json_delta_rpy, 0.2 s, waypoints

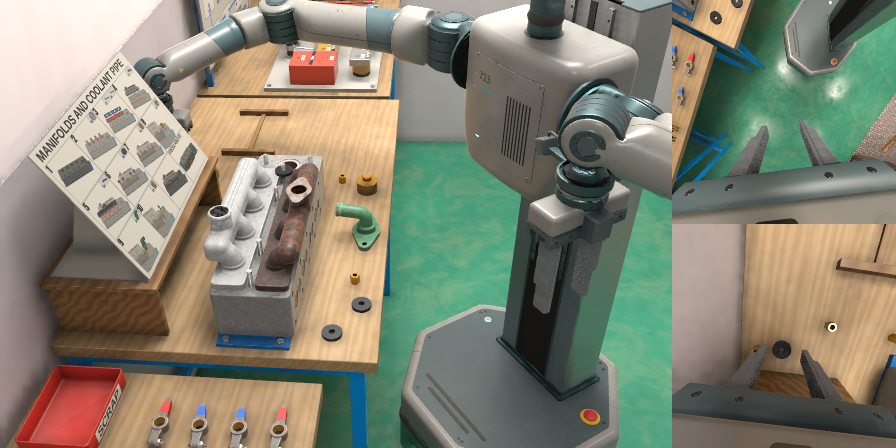R 636 -594 47, -1 1 -100, -81 59 1, 62. L 354 402 289, 0 0 -100, -100 2 0, 58. Base. Camera 955 901 970, -36 -71 -60, -88 48 -4

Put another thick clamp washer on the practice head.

{"right": {"position": {"x": 2.9, "y": -0.2, "z": -16.0}, "rotation": {"roll": 0.0, "pitch": 0.0, "yaw": 0.1}}, "left": {"position": {"x": -0.1, "y": -0.3, "z": 0.1}, "rotation": {"roll": -0.1, "pitch": 0.0, "yaw": 0.0}}, "base": {"forward": -0.1, "left": 0.0, "turn_left": 0.0}}
